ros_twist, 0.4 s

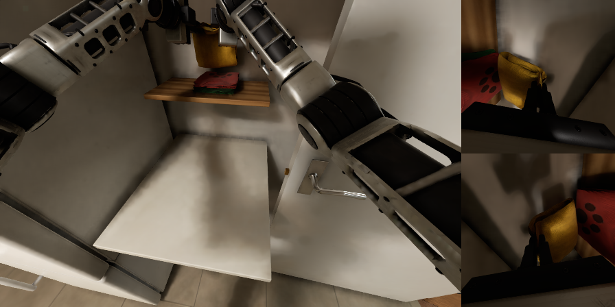R 739 39 1347, 96 16 -21, -22 5 -97, 6. L 744 129 1351, 93 -30 -23, 23 -4 97, 6. Base. Camera 125 3 1360, 76 2 -65, 3 -100 0

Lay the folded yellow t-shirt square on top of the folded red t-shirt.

right_twist: {linear: {x: 0.051, y: -0.020, z: -0.016}, angular: {x: 0.05, y: 0.03, z: -0.04}}
right_gripper: {position: 0.006}
left_twist: {linear: {x: 0.052, y: -0.021, z: -0.013}, angular: {x: 0.08, y: 0.00, z: -0.04}}
left_gripper: {position: 0.005}
cmd_vel: {linear: {x: 0.000, y: 0.000}, angular: {z: 0.000}}
